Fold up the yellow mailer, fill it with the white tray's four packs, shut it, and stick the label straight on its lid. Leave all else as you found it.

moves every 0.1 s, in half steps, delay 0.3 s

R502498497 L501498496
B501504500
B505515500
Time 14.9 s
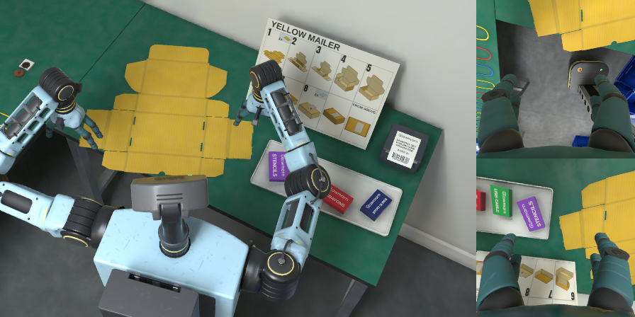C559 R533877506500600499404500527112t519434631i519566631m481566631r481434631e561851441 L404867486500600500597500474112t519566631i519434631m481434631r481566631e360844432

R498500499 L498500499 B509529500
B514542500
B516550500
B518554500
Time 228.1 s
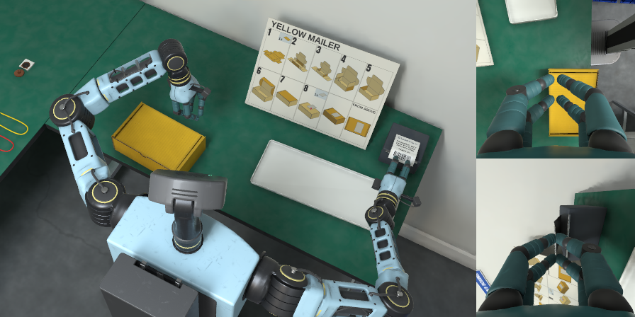C559 R639895487542509590496600492000t518495630i519505631m481506630r481495630e607863365 L484872510522597486448500415003t519509631i519491631m481491631r481509631e407842484

R456456410492500504500
R440466407492500504500
R426474419492500504500
R403482452492502504500
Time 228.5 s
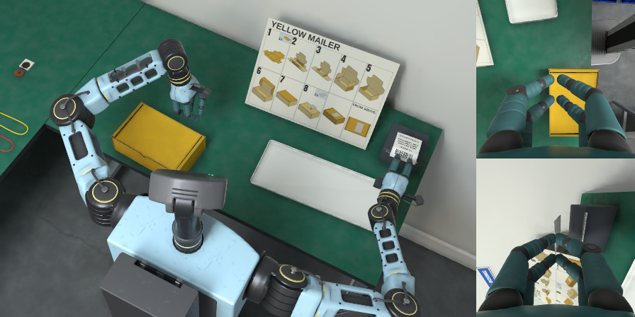C559 R635885478541513590495599488000t518495630i519505631m481506630r481495630e608854355 L484872510522597486448500415003t519509631i519491631m481491631r481509631e407842484

R385490488
R369496521496502502500
R359500540496504502500e512542573
R356500550e510552594
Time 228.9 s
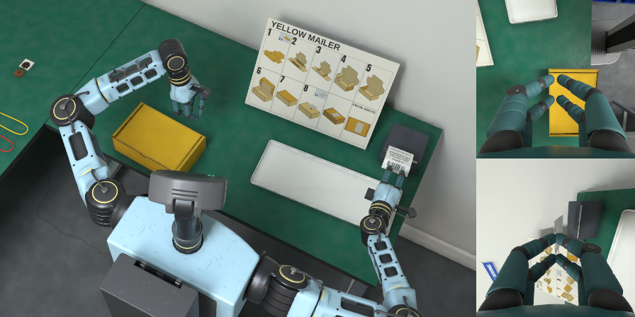C559 R624882469542517589493599485000t518495630i519505631m481506630r481495630e607848347 L484872510522597486448500415003t519509631i519491631m481491631r481509631e407842484

R355498552496504502500e502562611
R354498553496504502500e493568622
R354500553e480570632
R354500553499504502500e467568639
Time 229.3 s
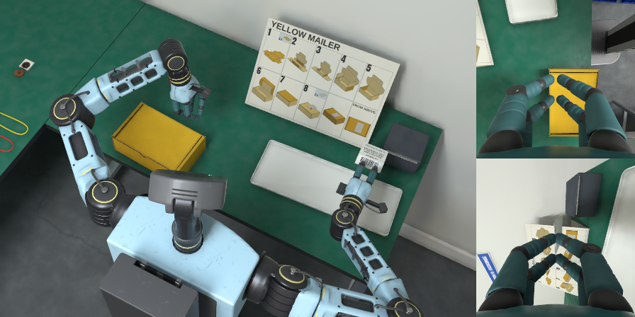C559 R604882475543519588492598483000t518495630i519505631m481506630r481495630e608855359 L484872510522597486448500415003t519509631i519491631m481491631r481509631e407842484

R356500554499504502500
R356500554499506502500
R357500553
R355498552496504502500
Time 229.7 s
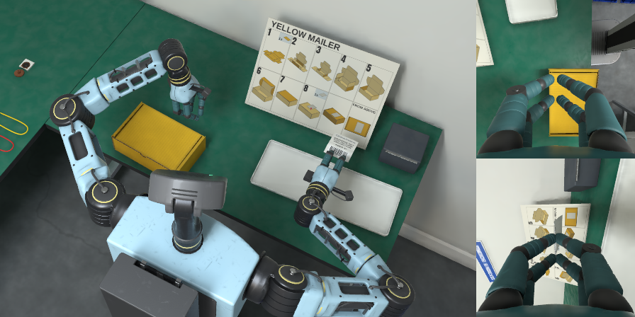C559 R582882483545521587490598482000t518495630i519505631m481506630r481495630e605866379 L484872510522597487448500415003t519509631i519491631m481491631r481509631e407842484

R355498552496504502500
R355498552496504502500
R355500552499504502500
R355500552499504502500
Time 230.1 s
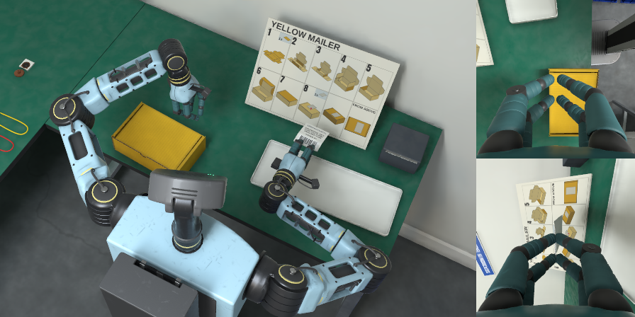C559 R561882492547522585489598481000t518495630i519505631m481506630r481495630e593874400 L484872511522597487448500415003t519509631i519491631m481491631r481509631e407842484

R355500552499504502500
R355498552498504503500
R362498549
R399498535
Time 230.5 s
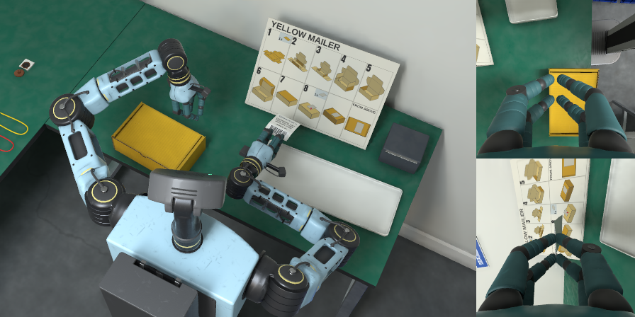C559 R539883501550524583488597480000t518495630i519505631m481506630r481495630e574877417 L484872511522597486448500415003t519509631i519491631m481491631r481509631e407842484

R440498519499500502500
Rt500514493i500475484r500520488
hold
hold
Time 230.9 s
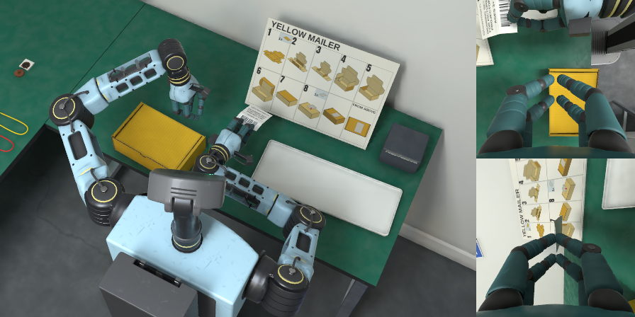C559 R519883508551525582487597479000t518495630i519505631m481506630r481495630e556876425 L484872511522597486448500415003t519509631i519491631m481491631r481509631e407842484

hold
hold
B496506500
B490515500
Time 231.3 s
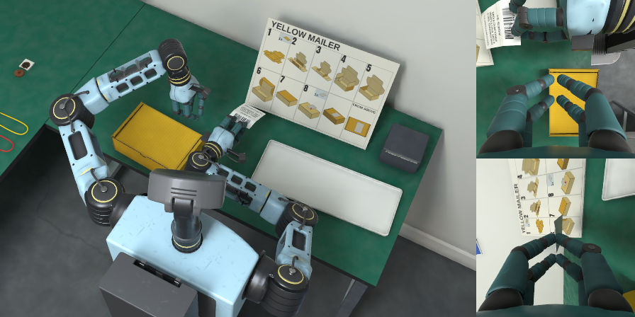C559 R518883509551525582486597479000t518495630i519505631m481506630r481495630e555876425 L484872511522597486448500415003t519509631i519491631m481491631r481509631e407842484

B482527500
B475537501
B470546501
B466551501
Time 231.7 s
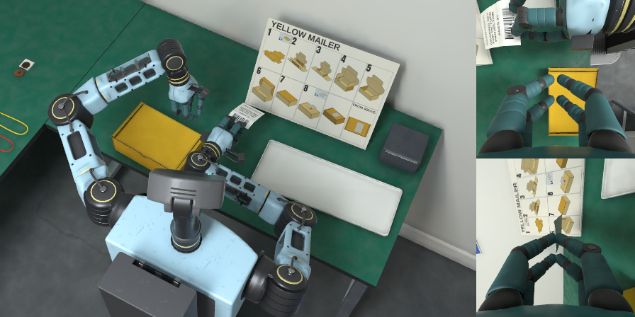C559 R514883508551526582486597479000t518495630i519505631m481506630r481495630e549876425 L481872510522597486448500415003t519509631i519491631m481491631r481509631e400842483

B464555500
B463555500
B465554501
B467549501
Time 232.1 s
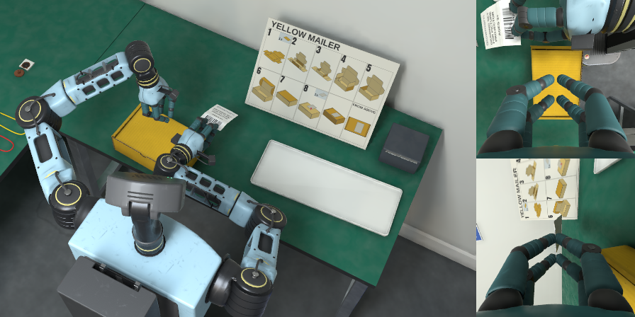C559 R490883506551525582486597479000t518495630i519505631m481506630r481495630e524876422 L456872507522597486448500414003t519509631i519491631m481491631r481509631e376842480

B472542501
B478533500
B485523500
B492512500
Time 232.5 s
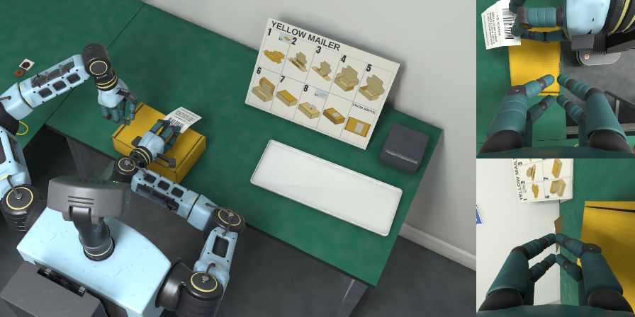C559 R464883503551525582487597479000t518495630i519505631m481506630r481495630e500876419 L430872504523596486448500414003t519509631i519491631m481491631r481509631e352842477

hold
hold
hold
hold
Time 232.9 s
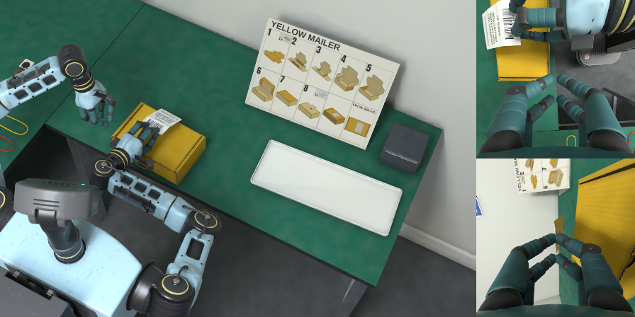C559 R454883502551525582486597479000t518495630i519505631m481506630r481495630e493876418 L420872503523596487449500414003t519509631i519491631m481491631r481509631e345842476

hold
R500498497
hold
hold
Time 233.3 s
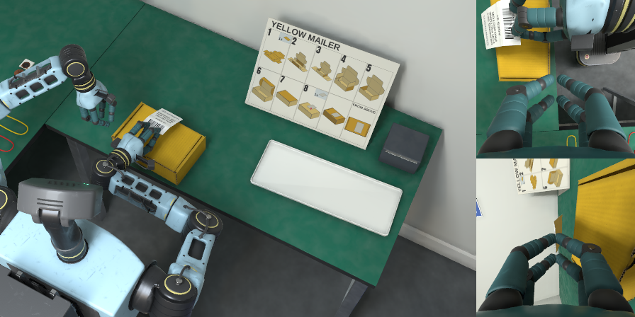C559 R454883502551525582486597478000t518495630i519505631m481506630r481495630e493876419 L421872503522597487449500414003t519509631i519491631m481491631r481509631e344842476

hold
hold
R494512495 L520508523
R489526491 L539518551
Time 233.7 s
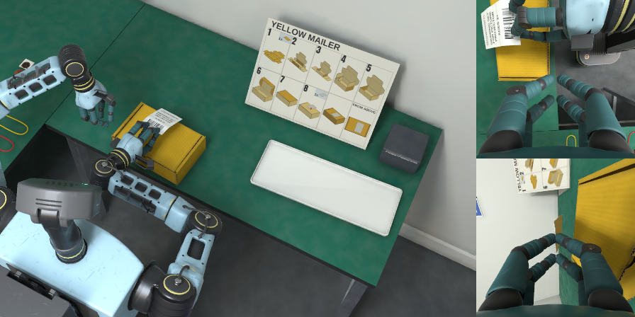C559 R455883502551525582486597478000t518495630i519505631m481506630r481495630e493876418 L421872503522597487449500414003t519509631i519491631m481491631r481509631e344842476

R485538490 L556526574500502500500
R483542489 L563530582
R487532490 L563530585
L561530581
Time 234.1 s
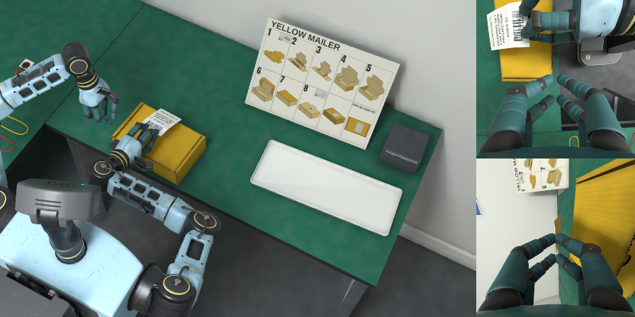C559 R453886501551525582486597479000t518495630i519505631m481506630r481495630e492877418 L425874509522596486448499414003t519509631i519490631m481491631r481509631e350842478

R497506495 L545522559
L527512534
hold
L503500502
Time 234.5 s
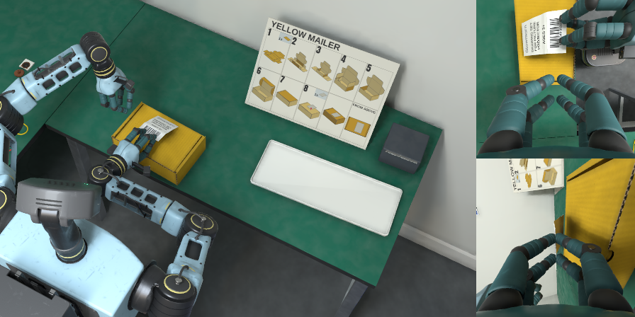C559 R452890500551525582486597479000t518495630i519505631m481506630r481495630e490879417 L434878522522596485448499415003t519509631i519490631m481491631r481509631e364843482

hold
hold
hold
hold
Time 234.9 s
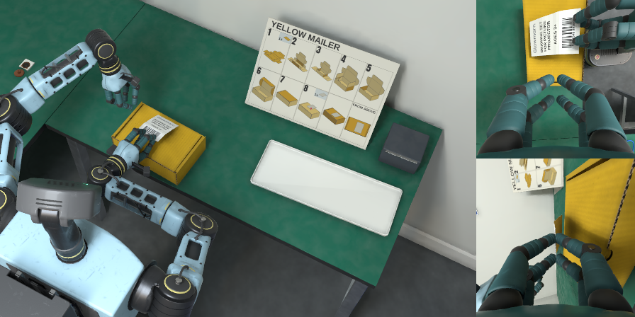C559 R451890500551525582486597479000t518495630i519505631m481506630r481495630e490879417 L435879524522596486448500415003t519509631i519490631m481491631r481509631e366843482

R502498497 L502498497
L504496498
hold
hold
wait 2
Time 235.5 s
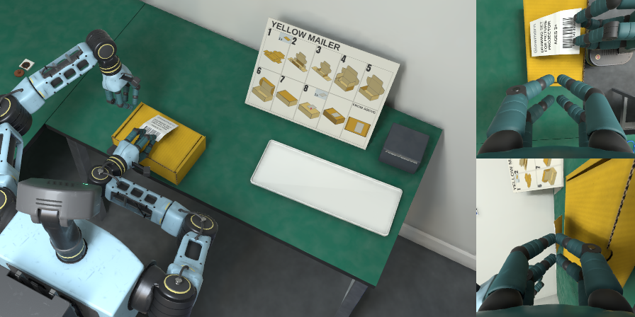C559 R452890500551525582486597479000t518495630i519505631m481506630r481495630e490879417 L436879524522597486448500415003t519509631i519490631m481491631r481509631e367843482

R501508496496500502500
R499518494491500505500
R501526493481500511500
R498528493475500516500
R498528493470500519500
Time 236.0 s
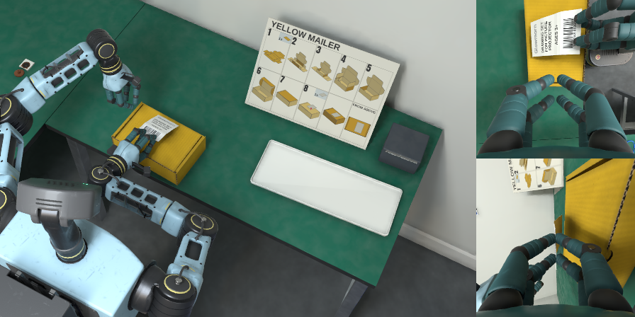C559 R452890500551526582486596478000t518495630i519505631m481506630r481495630e490879417 L436879524522597486448500415003t519509631i519490631m481491631r481509631e367843482

R496526492467500520500
R498520493475500516500
R499510494
hold
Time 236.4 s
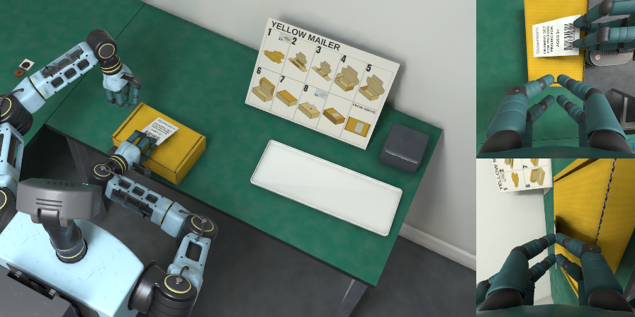C559 R451895499548540578479591466000t518495630i519505631m481506630r481495630e489880417 L436879524522597486448500415003t519509631i519490631m481491631r481509631e367843482

hold
hold
L531502493505502509500
L561506490511502519500
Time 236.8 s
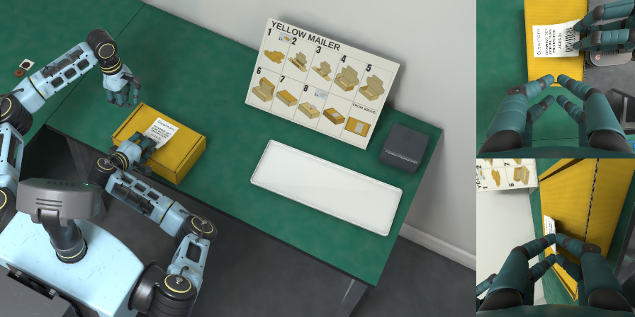C559 R451897499546550574474587458000t518495630i519505631m481506630r481495630e489881416 L436879524522597486448500415003t519509631i519490631m481491631r481509631e367843482

Rt500513494 L590508486516500525500
L602510483519500528500e619474494
L600518482517500526500
L590526482517500524500
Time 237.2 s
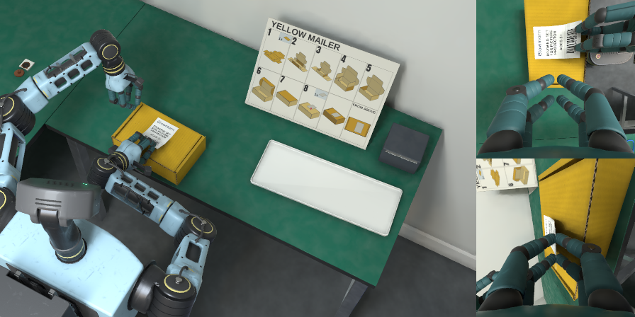C559 R451897499546550574474587458000t518495630i519505631m481506630r481495630e489881416 L440880523517598488447499415003t519509631i519490631m481491631r481509631e375841483

L573542481512500517500
L558554482510500510500
L542566482
L529570482503500502500
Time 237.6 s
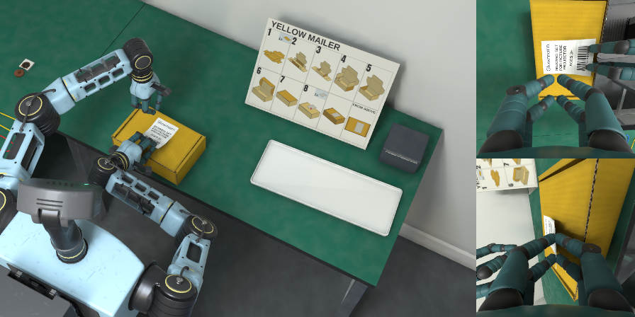C559 R451897499546550574474587458000t518494631i519505631m481506630r481495630e489881416 L455883521504600497447499415003t519509631i519490631m481491631r481509631e392839480

L520566485
L511558489
L506548492
L502538494
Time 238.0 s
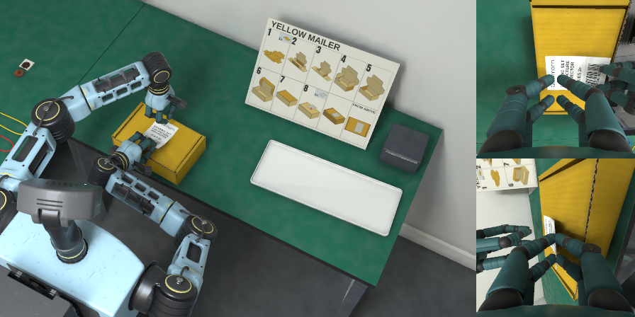C559 R451897499545550574474587458000t518494631i519505631m481506630r481495630e489881416 L461893519500600499447499415003t519509631i519490631m481491631r481509631e397843479

L501526496
hold
Lm500499500
hold
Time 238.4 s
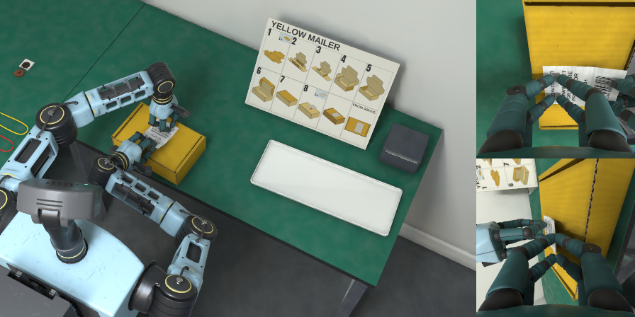C559 R451897499545550574474587458000t518494631i519505631m481506630r481495630e489881416 L462900518500600499447499415003t519509631i519490631m481491631r481509631e397847478

hold
Rt500494499i500499500m500501500r500496499
Rt500495498i500499500m500501500 Lm500498501
Rt500495498i500501500m500499500
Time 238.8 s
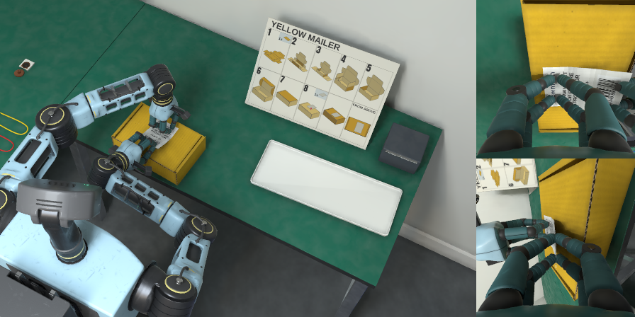C559 R451897499545550574474587458000t518494631i519505631m481506630r481495630e489881416 L462901518500600500447500415002t519509631i519491631m481491630r481509631e397847478

Rt500495498i500501500r500496499 Li500498501
Rt500490501m500499500r500495500
Rt500488502r500494501 Lr500501500
Rt500487503r500492502 Lm500497502
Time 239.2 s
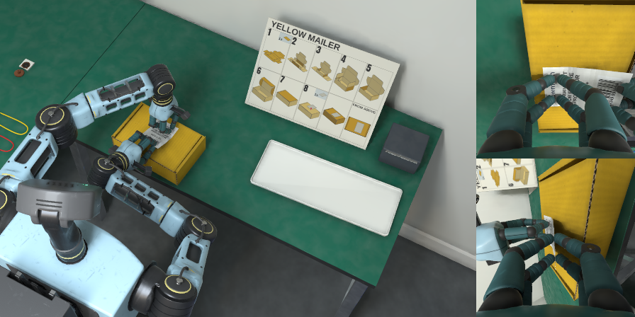C559 R451897499545550574474587458000t518489629i519505631m481506630r481491630e489881416 L462901518500600500447500415002t519509631i519491631m481491630r481509631e397847478

Rr500492502
Rt500495501r500492501
Rr500493501 Li500497501
Rr500493500 Lm500496502
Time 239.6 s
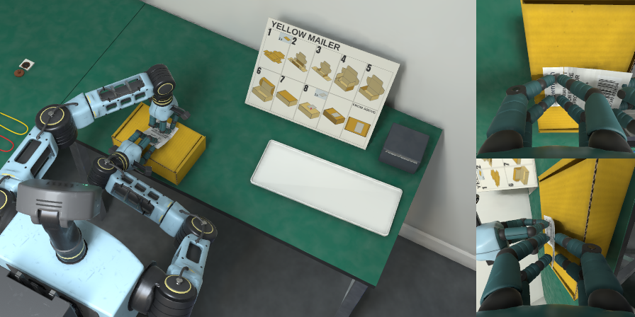C559 R451897499545550574474587458014t518475631i519505631m481506630r481483631e489881416 L462901518500600500447500415002t519509631i519491631m481491631r481510631e397847478

Rr500493500
hold
hold
R496498489
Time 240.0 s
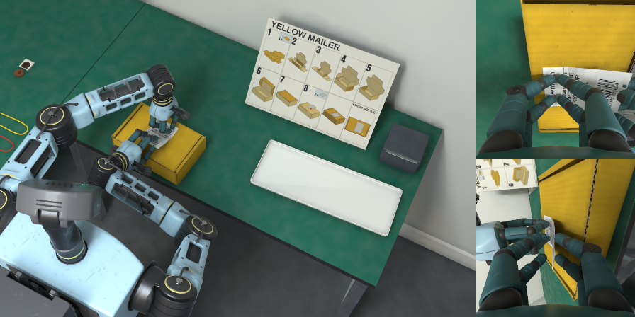C559 R451897499545550574474587458016t518473631i519505631m481506630r481476632e489881416 L462901518500600500447500415002t519509631i519491631m481491631r481510631e397847478

R489496479 Lm500495502
R483494469 Li500497502
R481490460i500498499 Li500496502
R484482446496494502500i500498499 Lr500499500
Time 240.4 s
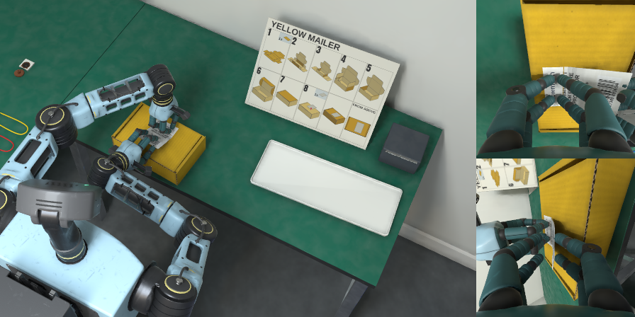C559 R451897498545550574474587458017t518473631i519507632m481506630r481472631e489881416 L462901518500600500447500415002t519509631i519491631m481492631r481510631e397847478

R494474437492488504500 Lm500493503
R519466431488478506500 Lm500495502
R545460426485468506500
R575456427483460505500
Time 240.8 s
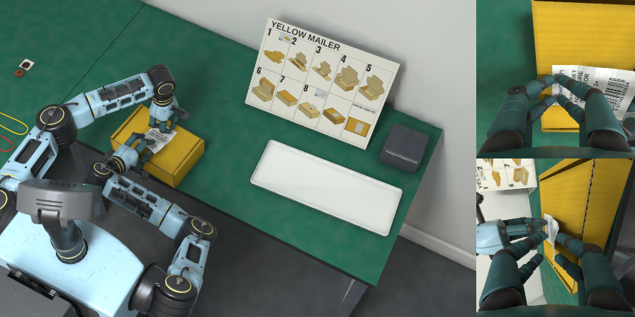C559 R448896492544550574474586457018t518473631i519507632m481506630r481472631e490882415 L462901518500600500447500415002t519509631i519491631m481491631r481510631e397847478

R594454429483454505500 L500504497
R607452432483452505500 L497490495
R605454435485454503500 L493478487
R580464451489466501500 L480476467i500496501e459490513
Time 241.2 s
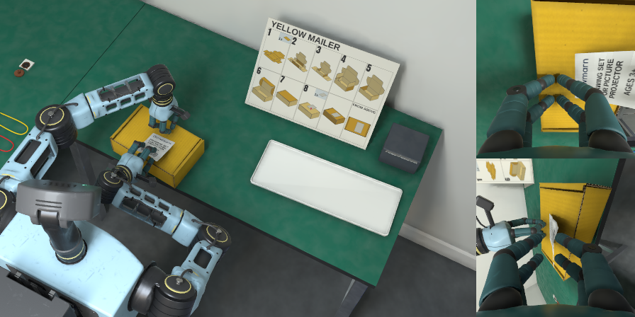C559 R454890482529557576479582446018t518473631i519507632m481506630r481472631e506883408 L462901518500600500447500415002t519509631i519491631m481491631r481509631e397847478

R546476467 L467480448i500500499m500501500e440492519
R518488484498490499500 L467500448i500502499m500503499
L473516463i500503499
L485524480
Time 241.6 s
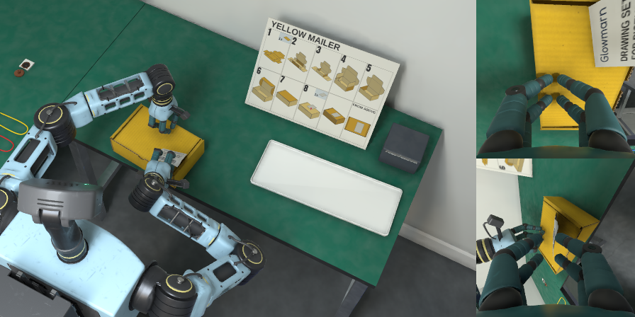C559 R469884473511564576491577437018t518473631i519507632m481506630r481472631e524880396 L462898516500600500447500415006t519509631i519488632m481487633r481509631e392846480

L493520489
hold
hold
L496490492500500500500m500501499
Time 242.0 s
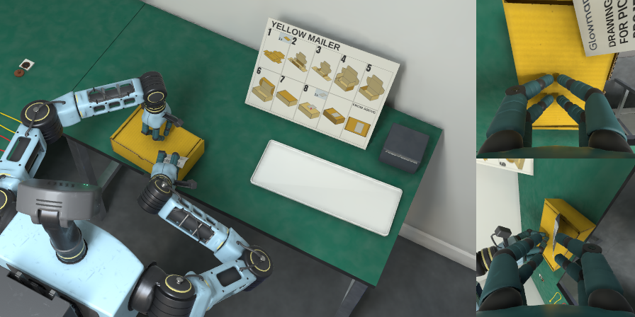C559 R470883472509564576493577436018t518473631i519507632m481506630r481472631e525880395 L458900511500600500447500415003t519509631i519490631m481489632r481509631e387847481

L491476485
L479474466
L468480450m500501500
L468500450
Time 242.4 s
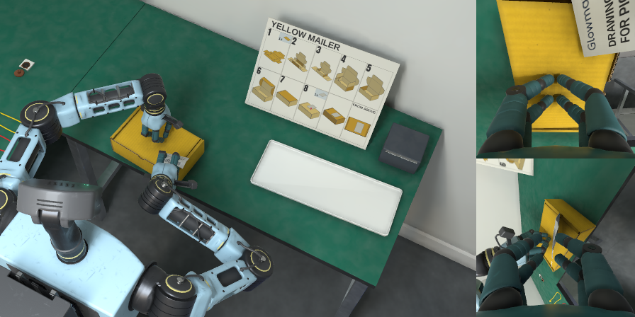C559 R470883472509564576493577436018t518473631i519507632m481506630r481472631e525880395 L457900510500600500447500415003t519509631i519490631m481490631r481509631e386847481

L476518463
L488524480
L495522491
hold
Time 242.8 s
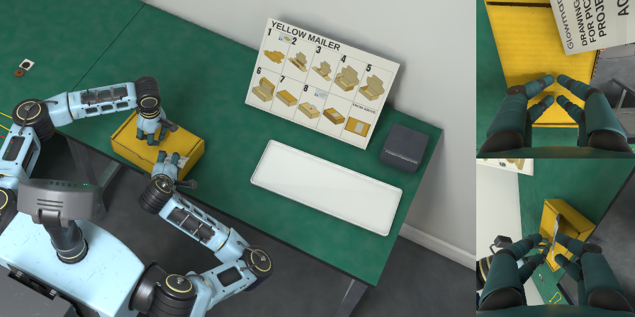C559 R470883472509564576493577437018t518473631i519507632m481506630r481472631e525880395 L453898504500600500447501415003t519509631i519490631m481491631r481509631e379847482

hold
hold
hold
Lm500499500
